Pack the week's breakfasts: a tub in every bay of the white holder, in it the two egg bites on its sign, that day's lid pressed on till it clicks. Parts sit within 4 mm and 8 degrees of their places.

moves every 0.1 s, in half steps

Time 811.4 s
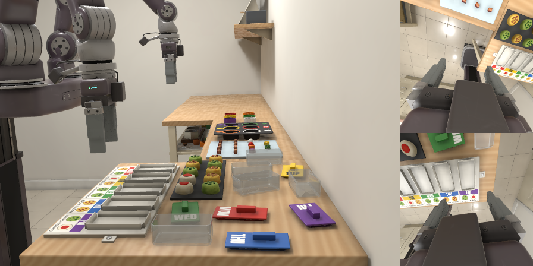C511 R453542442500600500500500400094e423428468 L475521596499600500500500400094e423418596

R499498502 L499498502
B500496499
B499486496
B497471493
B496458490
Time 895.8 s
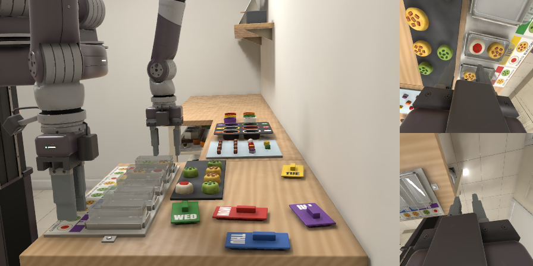C511 R450559396500600500492500400028e450432394 L477567521499600500400499508050e482440518

L592510539
L592510539
L592510539
L587508535
L578508531
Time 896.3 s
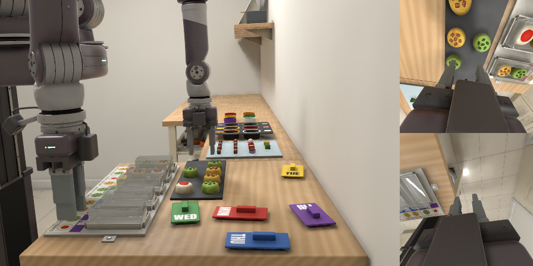C511 R449559396500600500492500400028e450432394 L501570530499600500400499509050e489443531

L558506525
L535502516
L514500507
hold
hold
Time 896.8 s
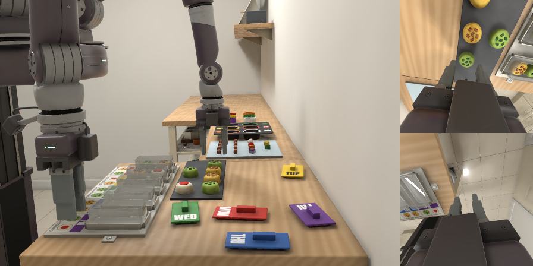C511 R449559396500600500492500400028e450432394 L508571533500600500400500508050e491445534

hold
hold
L499514502500500500497
L497528501500500500496
L497534501500500500497
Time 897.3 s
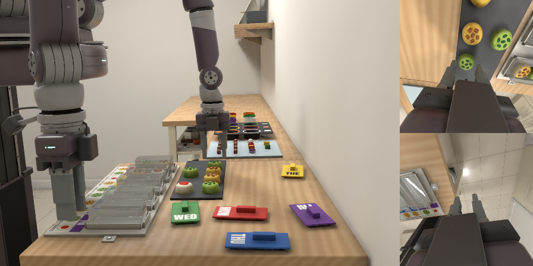C511 R449559396500600500492500400028e450432394 L507575533499600500400499508044e491448534

L499532502
L499520502
hold
hold
L499498502500500500497
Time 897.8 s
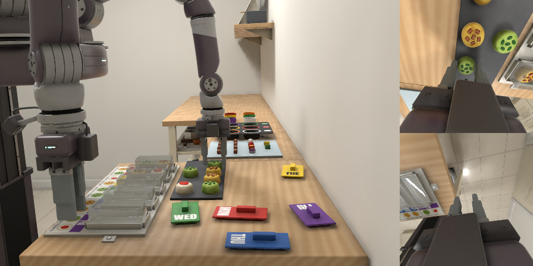C511 R449559396500600500492500400028e450432394 L507578533499600500400499508041e492452534

L499498502500500500496
L499498502500500500497
hold
L499498502498500499497
hold
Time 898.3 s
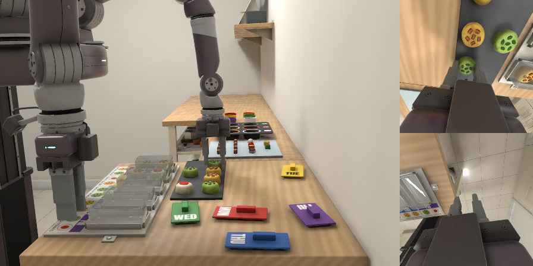C511 R449559396500600500492500400028e450432394 L508578533500600500400500508038e492452534

hold
hold
L497486501
L495470497
L481448485
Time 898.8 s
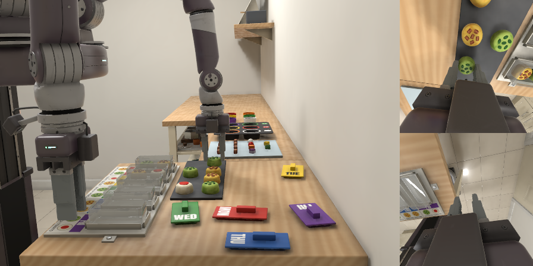C511 R450559396500600500492500400028e450432394 L507574532500600500400500508038e492450534

L467434470
L447442450
L433462435
L426480428
L424490424
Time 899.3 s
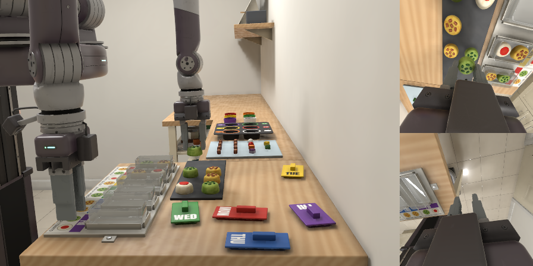C511 R449559396500600500492500400028e450432394 L492563517500600500400500508038e484436521

L424494424
L424496424
L422496423
L424494424
L428498424
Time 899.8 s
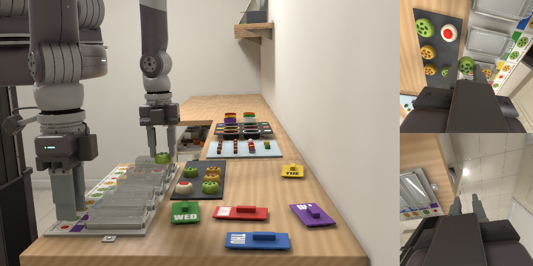C511 R449559396500600500492500400028e450432394 L472562497501600501400501508038e468435503

L435504432
L453510451
L475514473
L490510490
L497502498e517502475
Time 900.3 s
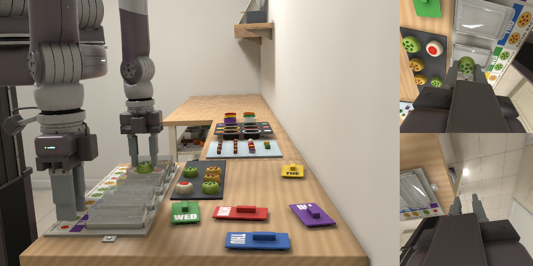C511 R449559396500600500492500400028e451432394 L464565488500600500400500508038e458438494

Le520498475
Le522498471
Le522498471
Le523498470
Le523498470
Le523498470
hold
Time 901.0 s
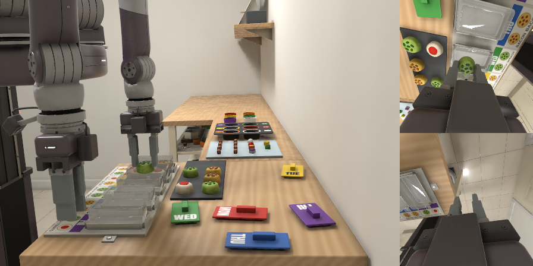C511 R449559396500600500492500400028e450432394 L464565487500600500400500508038e458438494

hold
L499508502500500500497
L501518503
L501528503
L498532503
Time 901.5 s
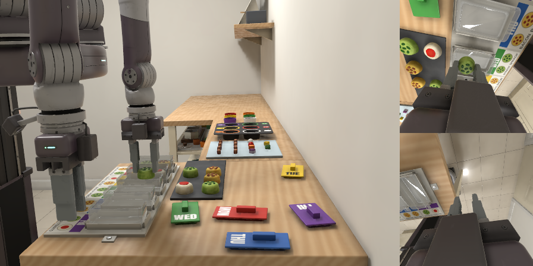C511 R449559396500600500492500400028e450432394 L464570487500600500400500508037e459442494

L499532502
L502528501
L501524503
L502518501
L502508501
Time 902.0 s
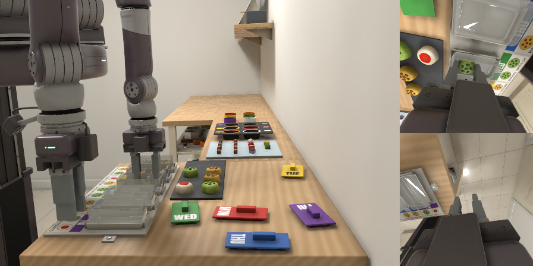C511 R449559396500600500492500400028e450432394 L465577487500600500400500508037e459450494

L499502502500500500504
hold
hold
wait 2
L499494502
L499490502
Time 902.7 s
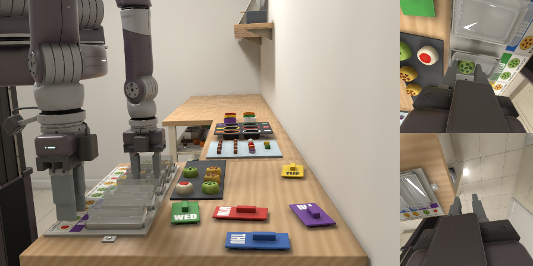C511 R449559396500600500492500400028e451432394 L465576487500600500400500508041e459450494

L498488503
L498490503
L499492502
hold
hold
hold
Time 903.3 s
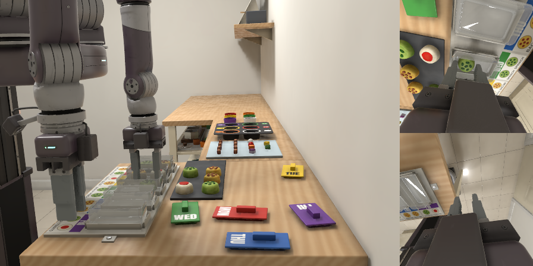C511 R449559396500600500492500400028e451432394 L465574487500600500400500508041e459448494

L498500503500500500474
hold
hold
L499498502
L499502502
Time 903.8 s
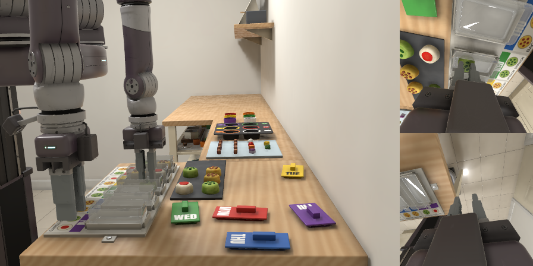C511 R449559396500600500492500400028e451432394 L465574487499600500400499508015e459448494

L499506502
L498506503
L498504503
L501504503
L506504502
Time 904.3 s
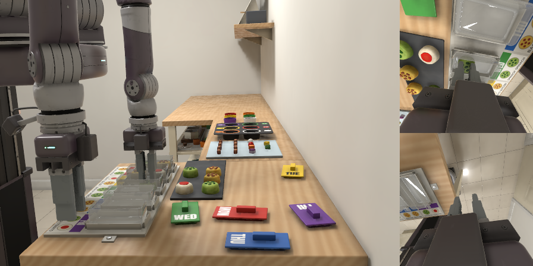C511 R449559396500600500492500400028e451432394 L465575487499600500400499508016e459449494

L512502501
L513502502
L511502502
hold
L502504501
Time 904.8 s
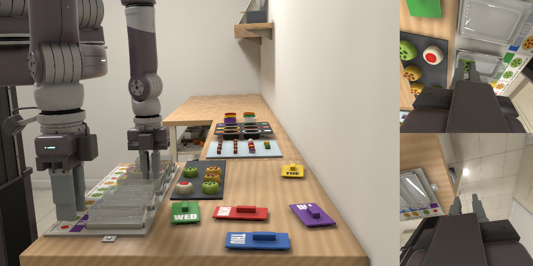C511 R449559396500600500492500400028e451432394 L468575487499600500400499508016e462448494

hold
hold
hold
L499488502
L501474503
L505462511
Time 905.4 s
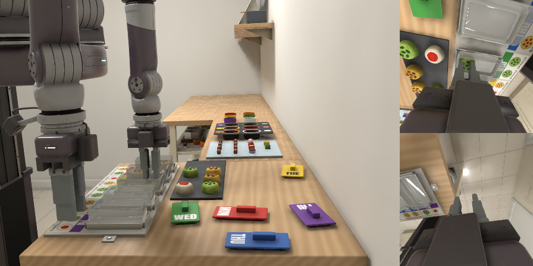C511 R449559396500600500492500400028e450432394 L468573487499600500400499508015e462446493

L514462522
L532472546
L549486570500500500535
L561496585
L565502590
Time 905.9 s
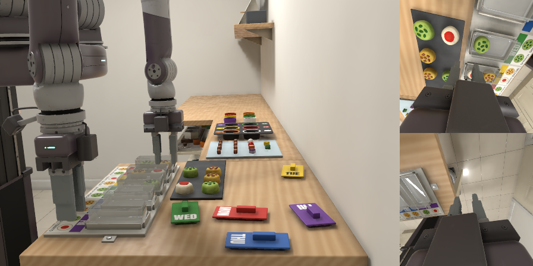C511 R449559396500600500492500400028e450432394 L478567500499600500400499509046e469440506

L562506591
L556510582
L537518559
Re501500498 L520520535e519522525
L506514516
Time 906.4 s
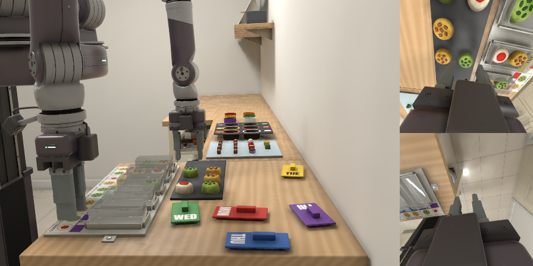C511 R450559396500600500492500400028e450432394 L490570517499600500400499509050e479444521

hold
hold
hold
hold
L499514502501500498497
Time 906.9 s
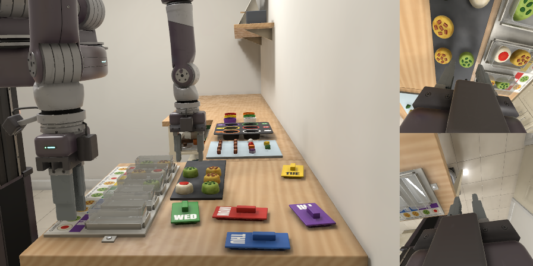C511 R449559396500600500492500400028e451432394 L490571518499600500400499509050e479444521

L500528500
L498534499
L497530501
L496518502498500499500
hold
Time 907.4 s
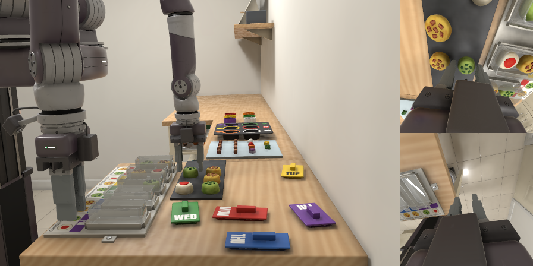C511 R449559396500600500492500400028e451432394 L490578517500600500400500509047e480452520

L499500502500500500497
hold
L498498503500500500497
L498498503
L499498502498500499497
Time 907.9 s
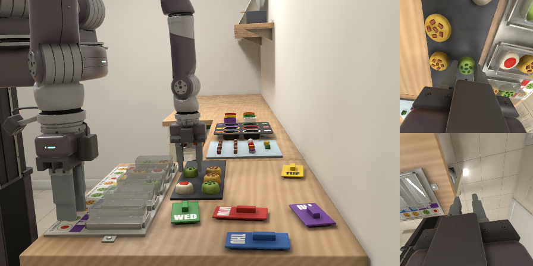C511 R449559396500600500492500400028e451432394 L490578517500600500400500509041e480452520

Le478504507
L499500502500500500497
hold
hold
hold
hold
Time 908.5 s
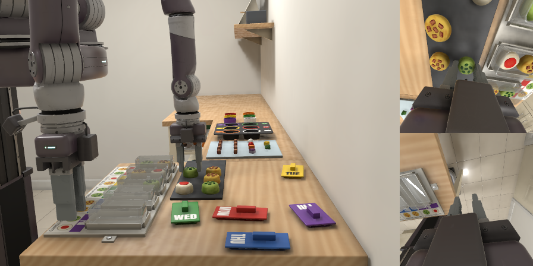C511 R449559396500600500492500400028e451432394 L490578517500600500400500509038e481452520

Re499500502 L497486501e509486497
L496470499
L491448496
L481430489
L463428472
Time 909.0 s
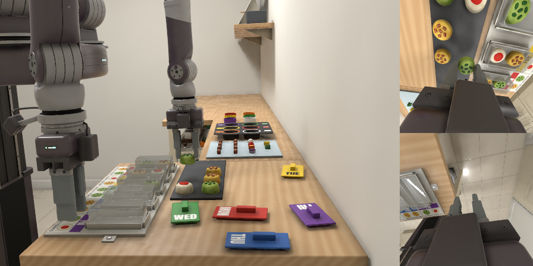C511 R449559396500600500492500400028e450432394 L488566515500600500400500509038e478441519

L443442456
L428470446
L421496439
L417512436
L419516435
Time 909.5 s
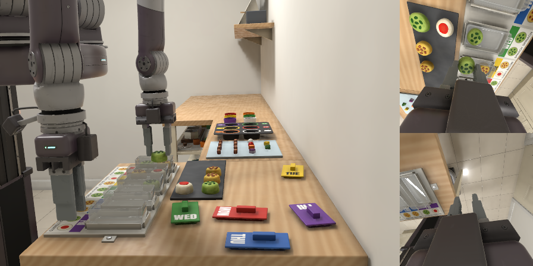C511 R449559396500600500492500400028e450432394 L469562500501600501400500509038e467435504

L424514438
L431512445
L449508461
L469504474
L486500485
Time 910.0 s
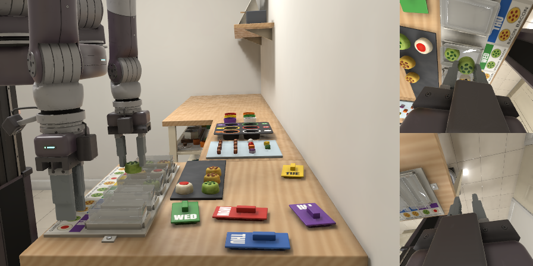C511 R449559396500600500492500400028e451432394 L456565488501600501400501509038e454438492

hold
hold
L499500502499500502500
hold
hold
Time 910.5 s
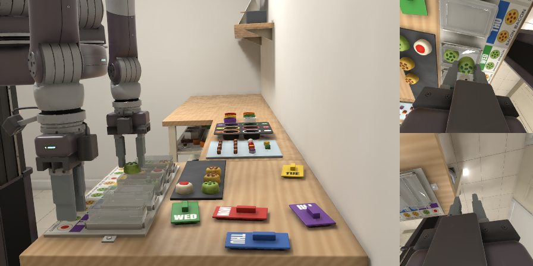C511 R449559396500600500492500400028e450432394 L456565488500600501400500509038e452438493

hold
L501510503498500499497
L499522504
L498532503e512530486
L499534502e514534480
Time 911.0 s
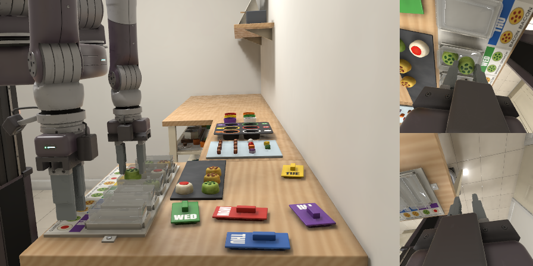C511 R449559396500600500492500400028e450432394 L456570488500600500400500509038e454442492

Re501500498 L496530502e506532487
L495522504
L496512502
L496504502500498500504
hold
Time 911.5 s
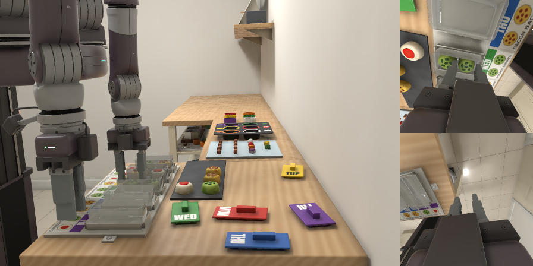C511 R449559396500600500492500400028e451432394 L456575488500600500400500508042e454448490

hold
L499498502500500500473
hold
hold
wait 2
L499502502
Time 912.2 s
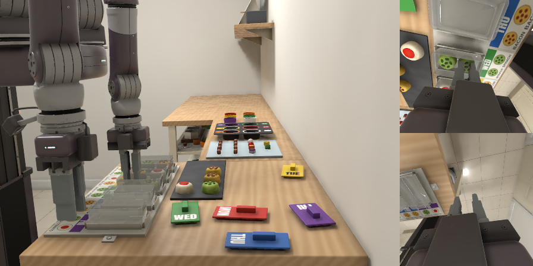C511 R449559396500600500492500400028e451432394 L456575488500600500400500508015e454447490

L499506502
hold
L499504502
L496504502
L492504502
L489504502
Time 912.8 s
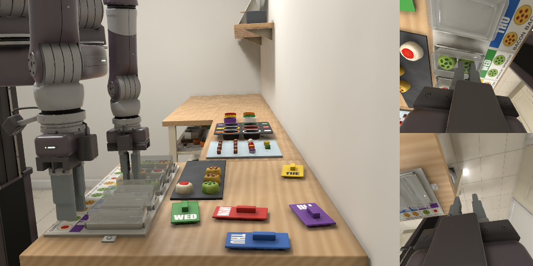C511 R449559396500600500492500400028e451432394 L455575488500600500400500508015e454448489

L488504504
hold
hold
hold
hold
hold
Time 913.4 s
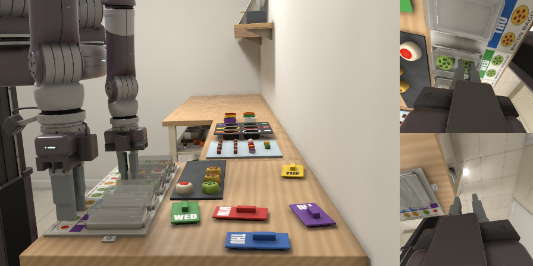C511 R449559396500600500492500400028e451432394 L454575488501600500400501508015e453448489

L495490507
L497476508
L509458508
L524450514
L551464528
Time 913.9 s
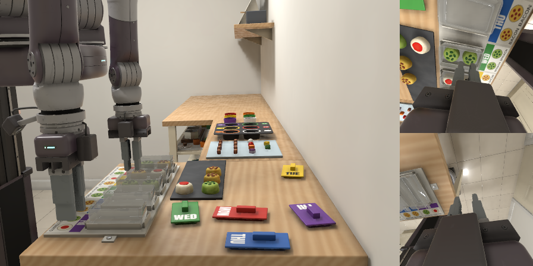C511 R449559396500600500492500400028e451432394 L457567490500600500400500508015e454440492

L574484541500502500535e566486542
L588500548
L593508549
L593512549
L593510549
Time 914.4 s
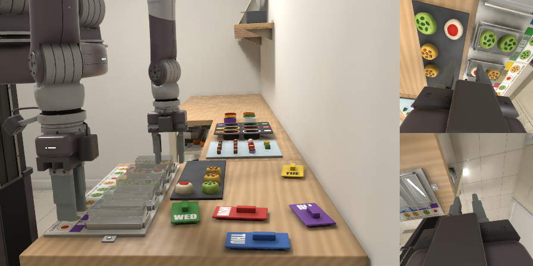C511 R450559396500600500492500400028e451432393 L480568503500600500400500509050e472440506

L593508551
L597508549
L592508546
L581508545
L558506535
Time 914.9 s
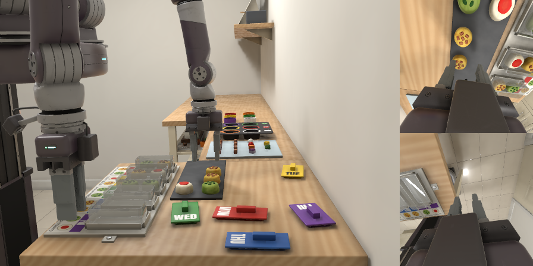C511 R450559396500600500492500400028e451432393 L503570515499600499400499508050e484445519

L536504522
L517500511
hold
hold
hold
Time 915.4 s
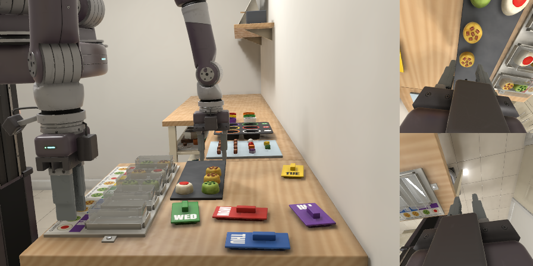C511 R449559396500600500492500400028e451432393 L507571517500600500400500508050e486447522

hold
L497514501500500500497
L497528501500500500496
L497534501500500500497
L499530502
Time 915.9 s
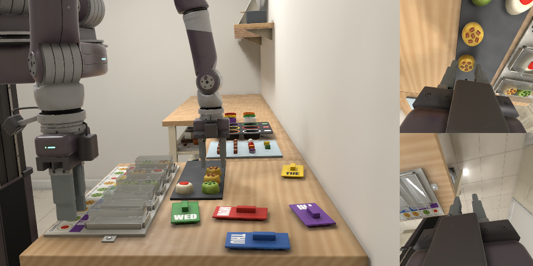C511 R449559396500600500492500400028e451432393 L506576516499600500400499509044e487451521

L499518502
L497506501
hold
L499498502501500498497
L498498503500500500496
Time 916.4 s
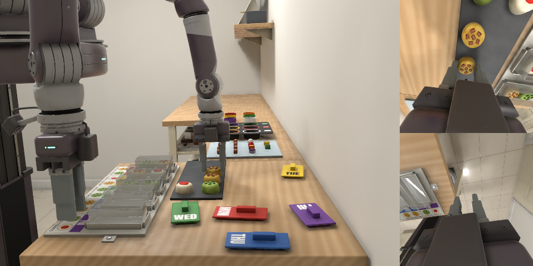C511 R449559396500600500492500400028e451432393 L506578516500600500400500509040e487454521

L498500503500500500497
L499500502
L499500502500500500497
hold
hold
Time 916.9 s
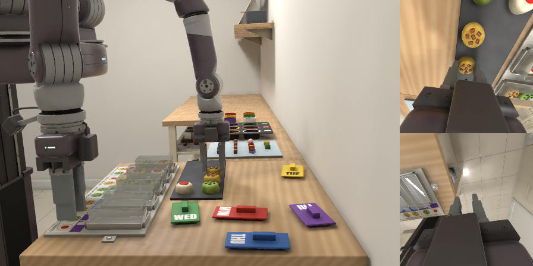C511 R449559396500600500492500400028e451432393 L506578516500600500400500508038e487454521

L497484501
L495466497
L481444482
L463432462
L444444440
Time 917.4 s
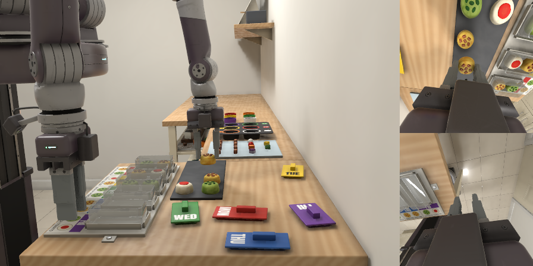C511 R449559396500600500492500400028e451432393 L502566510500600500400500508038e483443518

L431466424
L424484417
L425492415
L423494414
L420496414
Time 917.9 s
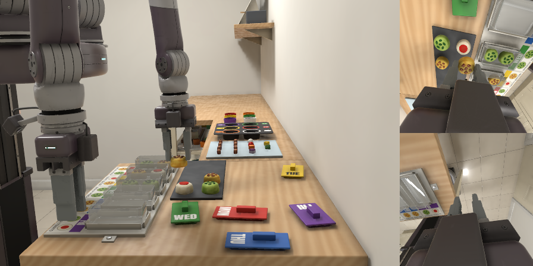C511 R450559396500600500492500400028e451432393 L483563488500600501400500508038e471438500

L420496414497500501500
L423496414
L427500416
L429504423
L448512445
